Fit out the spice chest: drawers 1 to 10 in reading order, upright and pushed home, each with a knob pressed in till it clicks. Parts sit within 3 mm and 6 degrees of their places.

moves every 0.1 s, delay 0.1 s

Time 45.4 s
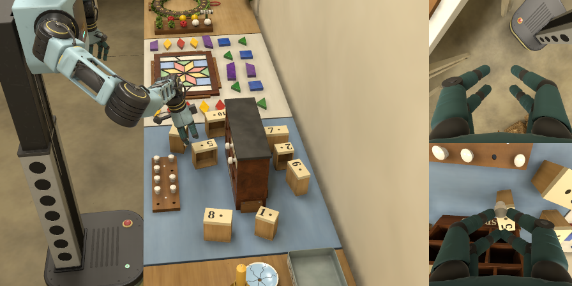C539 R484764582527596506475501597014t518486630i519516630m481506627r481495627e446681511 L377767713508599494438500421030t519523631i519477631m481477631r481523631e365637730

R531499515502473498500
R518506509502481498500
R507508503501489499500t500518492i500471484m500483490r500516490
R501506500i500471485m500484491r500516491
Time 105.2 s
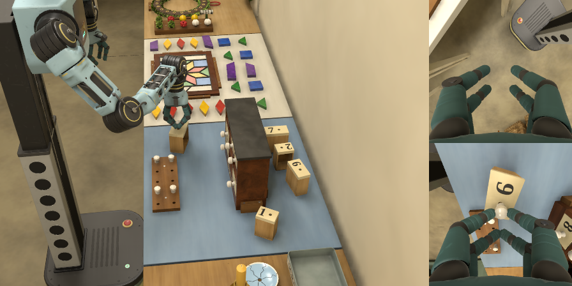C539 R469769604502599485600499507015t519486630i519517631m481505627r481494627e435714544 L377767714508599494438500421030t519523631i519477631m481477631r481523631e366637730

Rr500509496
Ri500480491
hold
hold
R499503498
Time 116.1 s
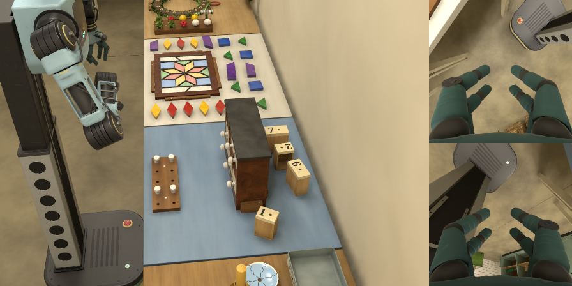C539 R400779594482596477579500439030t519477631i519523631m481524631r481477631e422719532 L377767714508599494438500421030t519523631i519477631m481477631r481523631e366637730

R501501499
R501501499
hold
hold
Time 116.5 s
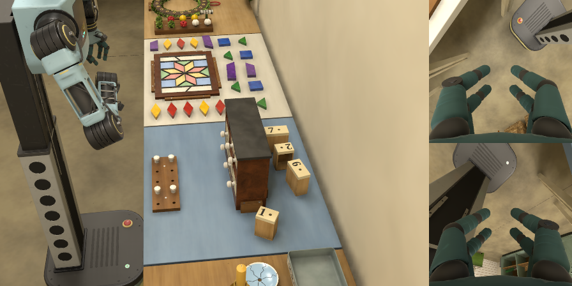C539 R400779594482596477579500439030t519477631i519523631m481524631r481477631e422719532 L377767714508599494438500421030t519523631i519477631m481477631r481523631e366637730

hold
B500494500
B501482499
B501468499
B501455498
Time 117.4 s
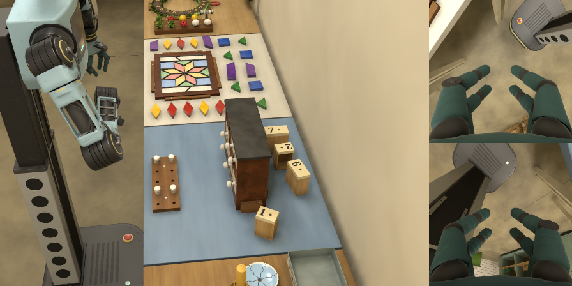C539 R405779568482596477579500439030t519477631i519523631m481524631r481477631e426719506 L382766688508599494438500422030t519523631i519477631m481477631r481523631e371637706

B502444498
B501451498
B501462498
B501474499
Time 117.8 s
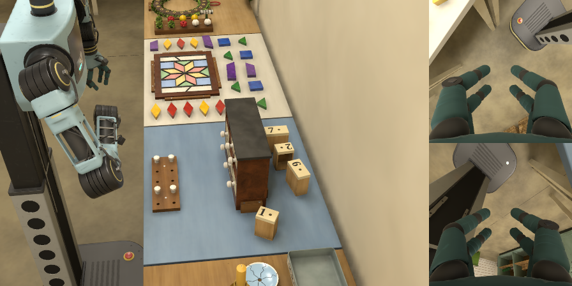C539 R408779544482596477579501438030t519477631i519523631m481524631r481477631e429719482 L387766664508599494437500422030t519523631i519477631m481477631r481523631e375637681

B501488500
B505497500
B516501499
B530501499
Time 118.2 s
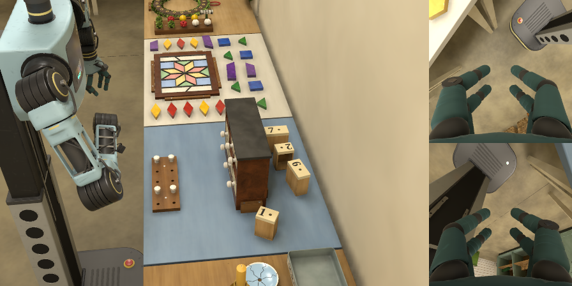C539 R410779537482596478578500438030t519477631i519523631m481524631r481477631e430719475 L388766657508599494437500422030t519523631i519477631m481477631r481523631e377637675

B541500499
B549499499
B553499498
B553499498
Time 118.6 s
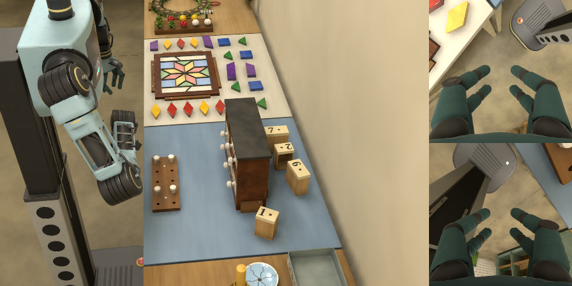C539 R426779540482596477578500438030t519477631i519523631m481524631r481477631e446719477 L404767660508599493437500422030t519523631i519477631m481477631r481523631e394637677

B549500498
B541500499
B530500499
B517500500
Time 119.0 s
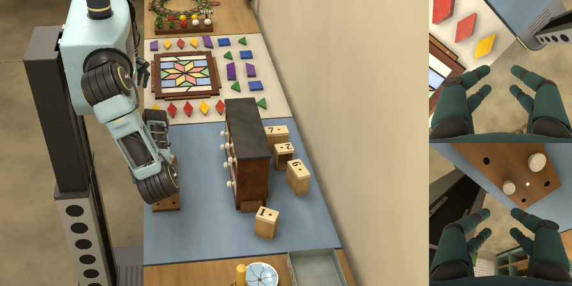C539 R447779542481595477578500437030t519477631i519523631m481524631r481477631e467719479 L427767662507599493436500423030t519523631i519477631m481477631r481523631e415637679

hold
hold
hold
hold
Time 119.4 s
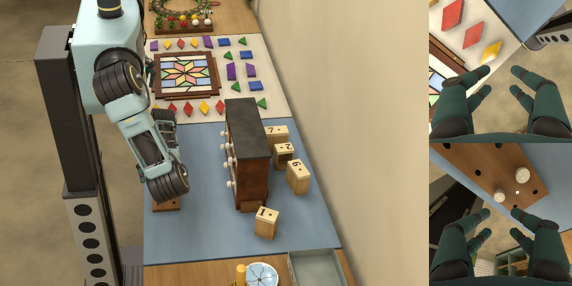C539 R451779542481596477578500437030t519477631i519523631m481524631r481477631e471719479 L431766662508599493436500423030t519523631i519477631m481477631r481523631e419637679

hold
hold
hold
hold
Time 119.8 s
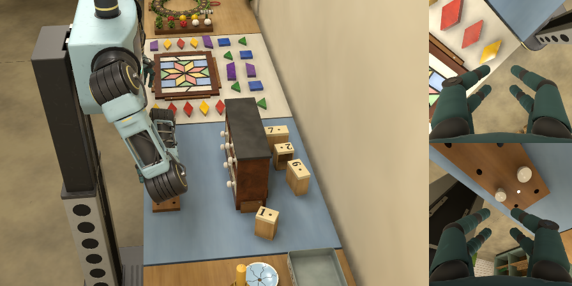C539 R451779542481596477578500437030t519477631i519523631m481524631r481477631e471719479 L430767662508599493436500423030t519523631i519477631m481477631r481523631e420637679

hold
hold
hold
hold
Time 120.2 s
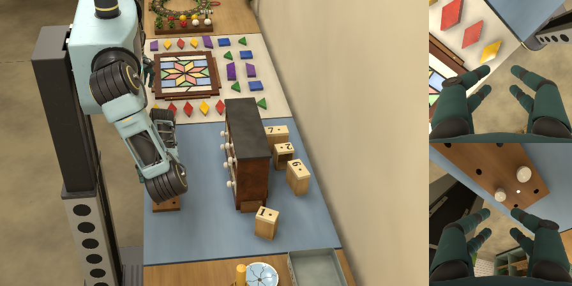C539 R451779542481596477578500437030t519477631i519523631m481524631r481477631e471719479 L430767662508599493436500423030t519523631i519477631m481477631r481523631e420637679

R501506500
R502513502
R502519502
R501520501
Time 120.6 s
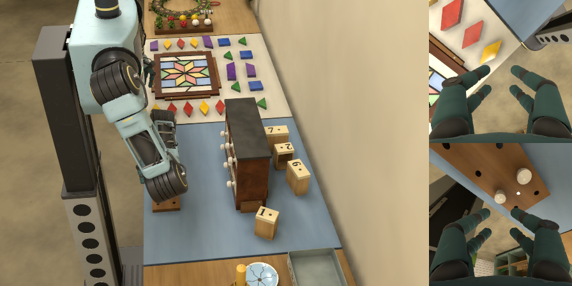C539 R451781542481596477578500437030t519477631i519523631m481524631r481477631e471719480 L430767662508599493436500423030t519523631i519477631m481477631r481523631e420637679

R500519499
R499516499t500505500i500494500m500494500r500505500
R499510499
R499505499t500505500i500494500m500494500r500505500
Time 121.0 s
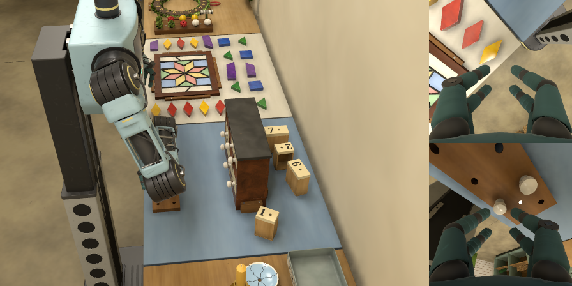C539 R452788543481595477578500437028t519478631i519522631m481523631r481477631e470720481 L430767662508599493436500423030t519523631i519477631m481477631r481523631e420637679

R500502499t500505500i500494500m500494500r500505500
Rt500504500r500505500
R500501499t500509497i500485494m500485494r500514495
Rt500518491i500471484m500473485r500526486
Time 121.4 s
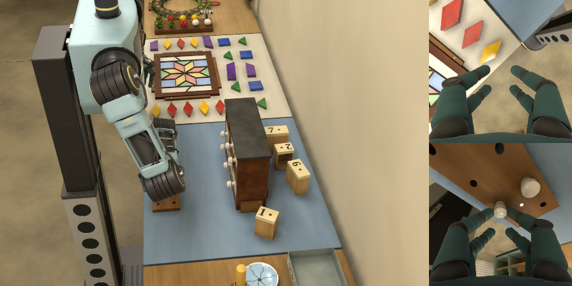C539 R452789543481596477578500437017t519483631i519517632m481515631r481484631e469720481 L430767662508599493436500423030t519523631i519477631m481477631r481523631e420637679

Rt500520489i500468481m500473483r500526484
Rt500516492i500473485m500485491r500515491
Rt500515494i500475487m500487493r500513493
R499499499t500517493i500472485m500485491r500515491
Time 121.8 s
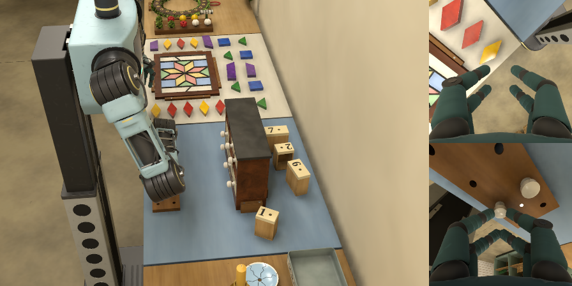C539 R452789543481596477578500437014t519485630i519515631m481504627r481494627e469720481 L430767662508599493436500423030t519523631i519477631m481477631r481523631e420637679

R499494499t500518492i500471484m500483490r500517490
R499488499m500484490
R500480499i500472484
R501476498500502500500
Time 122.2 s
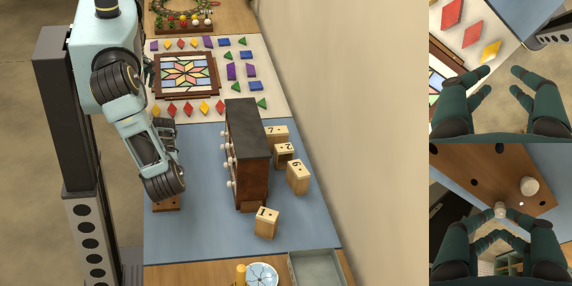C539 R452787543481596477578500437014t519485630i519515631m481505627r481494627e470720481 L430767662508599493436500423030t519523631i519477631m481477631r481523631e420637679

R509473492500512500500r500516491e504494486
R520474485500525500500e502489473
R535475474501537500500e500482457
R547476464501545501500e496475447
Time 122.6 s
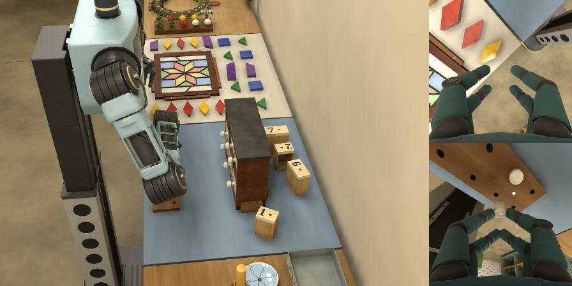C539 R454779541479596480570500428014t519485630i519515631m481505627r481494627e470718476 L430767662508599493436500423030t519523631i519477631m481477631r481523631e420637679

R557477457501547501500e495468444
R562477455501546501500e494464447
R565478455501543500500e496463455
R566478457501539500500
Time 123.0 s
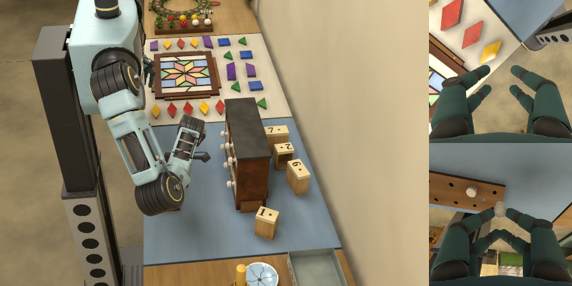C539 R472771528471596495523503403014t519485630i519515631m481505627r481494627e469708458 L430766662508599493436500423030t519523631i519477631m481477631r481523631e420637679

R568479460501533500500
R569480463500528500500
R572483469499524500500
R574486475499521501500
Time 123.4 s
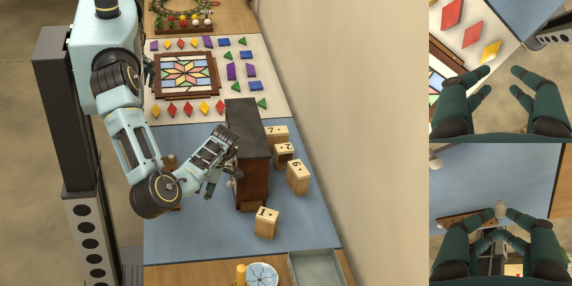C539 R495763515471595509481504402014t519485630i519515631m481505627r481494627e469698447 L430767662508599493436500423030t519523631i519477631m481477631r481523631e420637679

R576492483499519500500
R576497489498519500500
R571504494497519500500
R561508497497519500500
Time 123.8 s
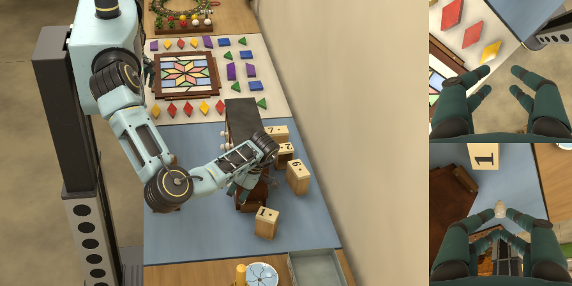C539 R522760508473595515458502409014t519485630i519515631m481505627r481494627e477698452 L431766662508599493436500423030t519523631i519477631m481477631r481523631e420637679

R543511499498517499500
R526512499498513498500
R511509499499508498500
hold
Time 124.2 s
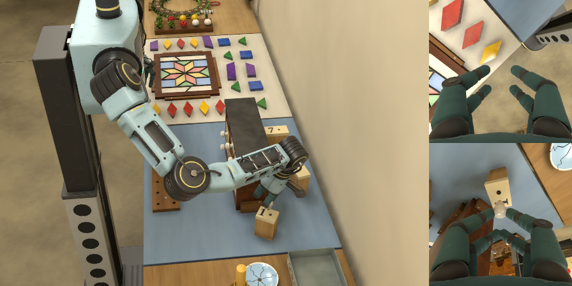C539 R539763507475595518440500420014t519485630i519515631m481505627r481494627e485700462 L431767662508599493436500423030t519523631i519477631m481477631r481523631e419637679

hold
hold
hold
hold
hold
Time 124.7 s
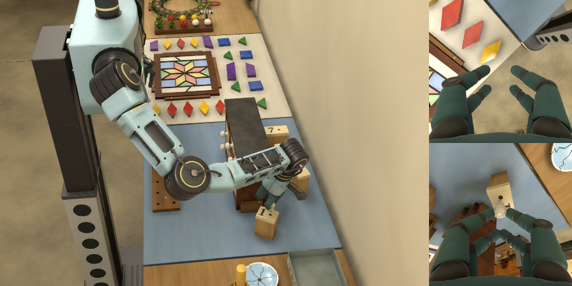C539 R540764507477596519437500422014t519485630i519515631m481505627r481494627e485700462 L431767662508599493436500423030t519523631i519477631m481477631r481523631e419637679

R499499500
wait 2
R499503499499500500500t500517493
R499507499
R498509499499500500500
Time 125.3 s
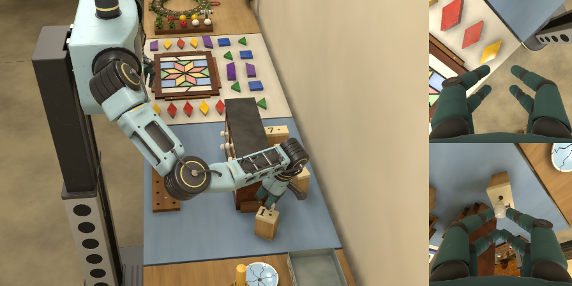C539 R540765507477596518437500422014t519485630i519515631m481505627r481494627e486700463 L431767662508599493436500423030t519523631i519477631m481477631r481523631e419637679

R498509499
R499509499e502499502
R499509499
R499506499
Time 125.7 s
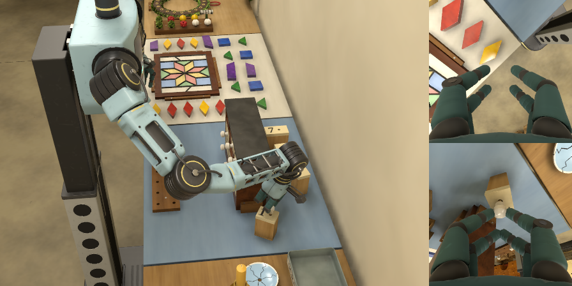C539 R540768507477596517437499422014t519484630i519515631m481505627r481494627e486701464 L430766662508599493436500423030t519523631i519477631m481477631r481523631e419637679

hold
hold
hold
R499504499
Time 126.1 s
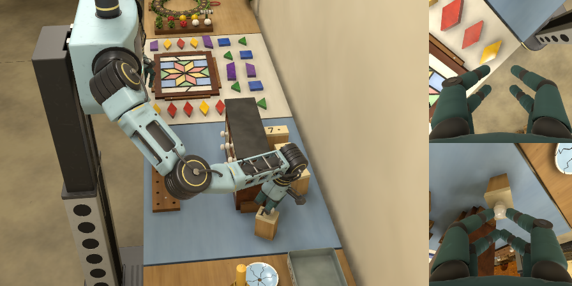C539 R540769507477596517437499422014t519484630i519515631m481505627r481494627e486701464 L431767662508599493436500423030t519523631i519477631m481477631r481523631e419637679

R500508499500501500500
R500510499
R499511499
R499512499t500518492i500471484m500483490r500517490
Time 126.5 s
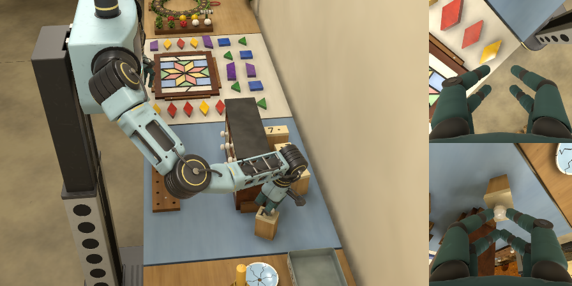C539 R540771507478596517437499423014t519485630i519514630m481505627r481494627e486701464 L430767662508599493436500423030t519523631i519477631m481477631r481523631e419637679

R499512499i500470483m500482489r500518489
Rt500520491i500469482m500481488r500519488
R499509498t500521490i500467480m500479486r500521486
R499503498t500522489i500465478m500477484r500523484
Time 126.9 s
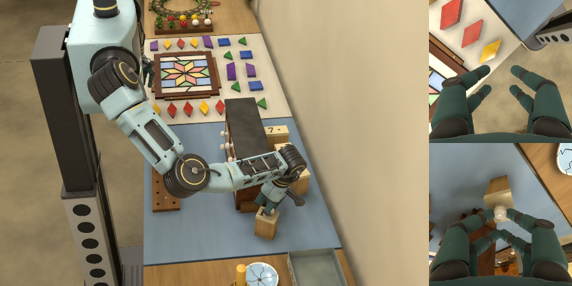C539 R540771507479596517437500423013t518485629i519515630m481504627r481494627e486701465 L430767662508599493436500423030t519523631i519477631m481477631r481523631e420637679

R499496498t500523488i500464477m500476482r500524483
R499487498i500463477r500525483
R499479499i500463476m500475482
R499479499
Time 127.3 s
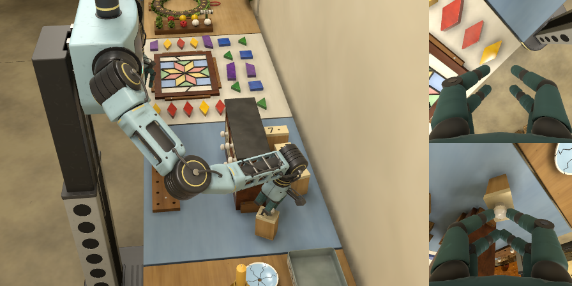C539 R541769507477596517437499423014t518485629i519515630m481504626r481494627e486701464 L431767662508599493436500423030t519523631i519477631m481477631r481523631e420637679

hold
hold
hold
hold
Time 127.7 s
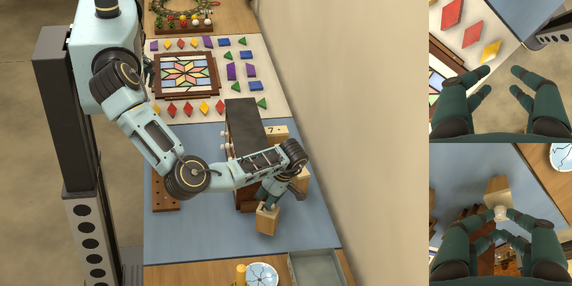C539 R540765507477596517437499423014t518485629i519515630m481504626r481494627e486700462 L430766662508599493436500423030t519523631i519477631m481477631r481523631e419637679

Ri500463476m500476483r500524483
hold
hold
R495492499500499498500
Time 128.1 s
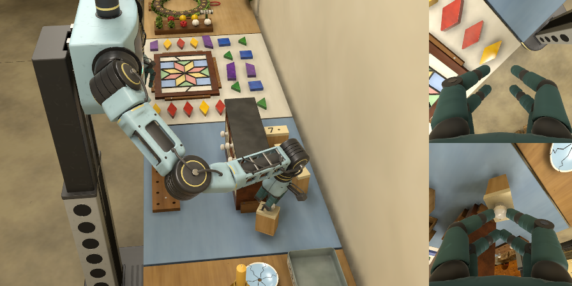C539 R540765507477596518437499423014t518485629i519515630m481504626r481494627e486700462 L431766662508599493436500423030t519523631i519477631m481477631r481523631e419637679

R489484497501498495500
R475474493505490492500
R460467490509482491500
R445463489515474491500
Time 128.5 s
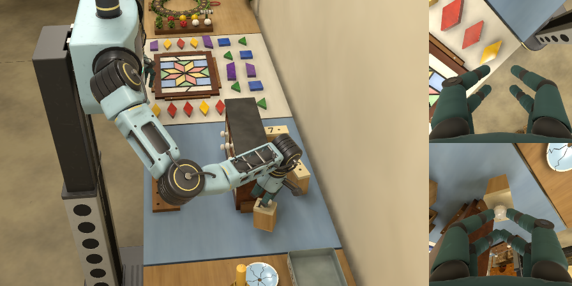C539 R536759506482597519442505419014t518485629i519515630m481504626r481494627e482699457 L431767662508599493436500423030t519523631i519477631m481477631r481523631e419637679

R435464492520471493500e455461448
R430468499525473496500
R428473507529477500500
R430480518532486502500
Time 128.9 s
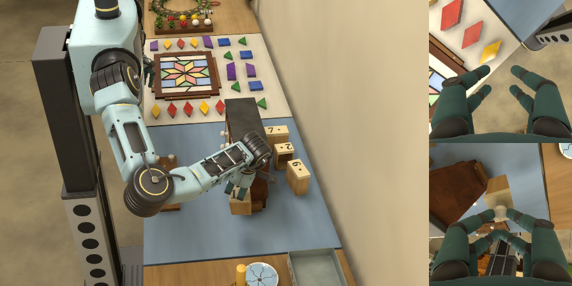C539 R514747504483592536471530409013t518485629i519515630m481504626r481494627e467687439 L430766662508599493436500423030t519523631i519477631m481477631r481523631e419637679

R433486528533494503500
R439492539531505503500
R447497546529513501500
R455501552526520499500
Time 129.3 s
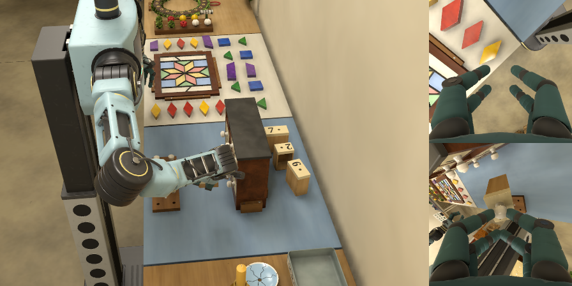C539 R491743515478573565476561424014t518485629i519515630m481504626r481494627e457669431 L430766662508599493436500423030t519523631i519477631m481477631r481523631e420637679

R463504554523524497500
R469507557520528494500
R474508560518531492500
R479508562517534490500
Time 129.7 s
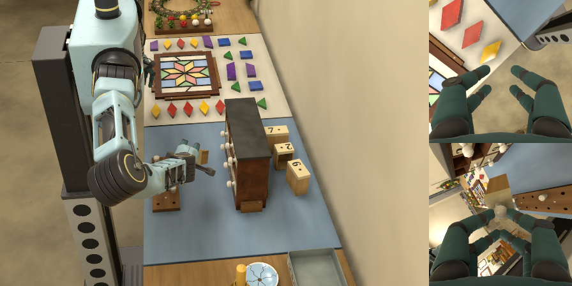C539 R479744535502552585462579453013t518485629i519515630m481504626r481494627e454669431 L430766662508599493436500423030t519523631i519477631m481477631r481523631e420637679

R482507563516534489500e450581530
R486507560513533489500e436580544
R490507556511532488500e432571557
R494508555510532488500e439562568
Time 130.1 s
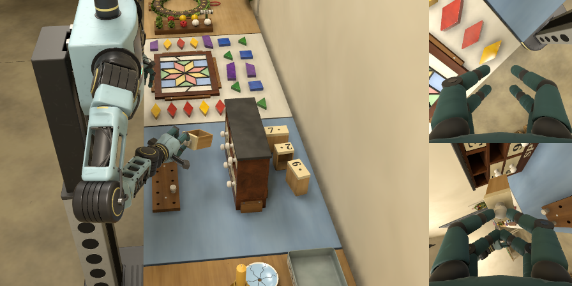C539 R475746556541533585460590484013t518485629i519515630m481504626r481494627e439695439 L430766662508599494436500423030t519523631i519477631m481477631r481523631e420637679

R497508556510533486500
R500507559511533485500
R502506559511533484500
R504503553510528485500
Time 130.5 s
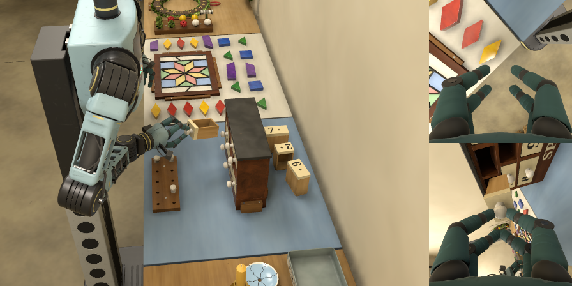C539 R475749575576514564475596509013t518485629i519515630m481504626r481494627e422715464 L430766662508599494436500423030t519523631i519477631m481477631r481523631e420637679

R505501544509523488500
R506500529507515491500
R505500515505509494500
R504500505
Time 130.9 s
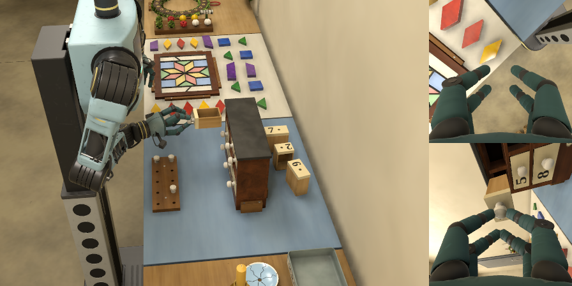C539 R477750589590496542493597524013t518485629i519515630m481504626r481494627e420724493 L430767662508599493436500423030t519523631i519477631m481477631r481523631e420637679

hold
hold
hold
hold
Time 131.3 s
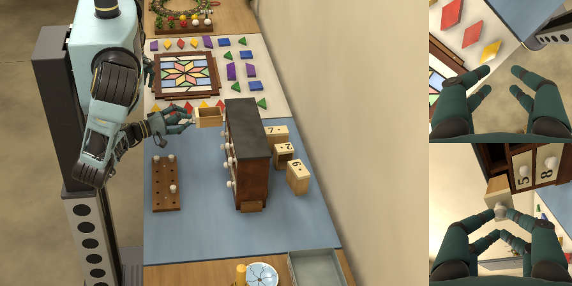C539 R478750590591494541495597525013t518485629i519515630m481504626r481494627e421724497 L430766662508599493436500423030t519523631i519477631m481477631r481523631e420637679

hold
hold
R501500498
hold
hold
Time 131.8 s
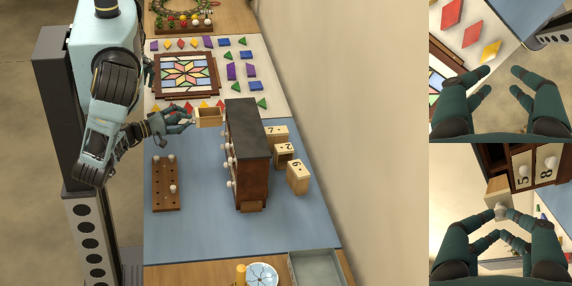C539 R478750590591494541495597525013t518485629i519515630m481504626r481494627e421724497 L430767662508599493436500423030t519523631i519477631m481477631r481523631e420637679

hold
R503499499501501503500
R506499499502501506500
R507499499
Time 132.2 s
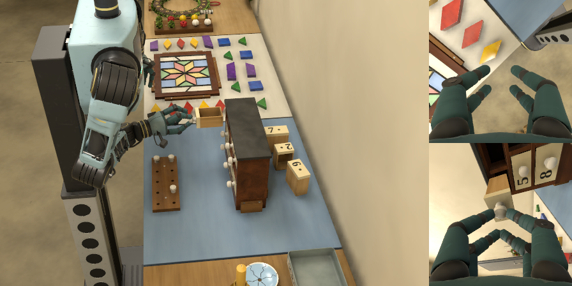C539 R478750590591496540494597525013t518485629i519515630m481504626r481494627e421724497 L430767662508599493436500423030t519523631i519477631m481477631r481523631e420637679

R507499499
R508499500501500501500
R510500500
R511500500
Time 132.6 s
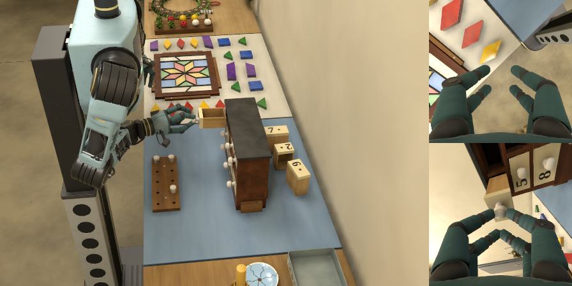C539 R481749590592498540490596527013t518485629i519515630m481504626r481494627e420724497 L430767662508599493436500423030t519523631i519477631m481477631r481523631e420637679

R511501500
R508500500
hold
hold
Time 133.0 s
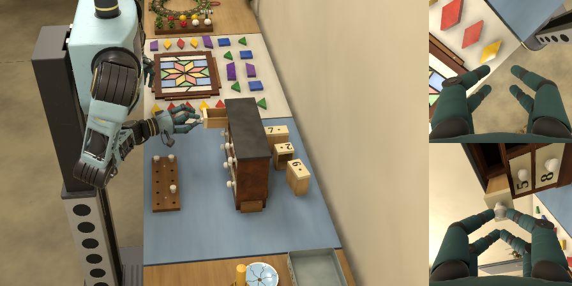C539 R484750590592499540490596527013t518485629i519515630m481504626r481494627e422724497 L430767662508599493436500423030t519523631i519477631m481477631r481523631e420637679

hold
R507501500500501500500
R515502501
R526504502500502499500
R533505502
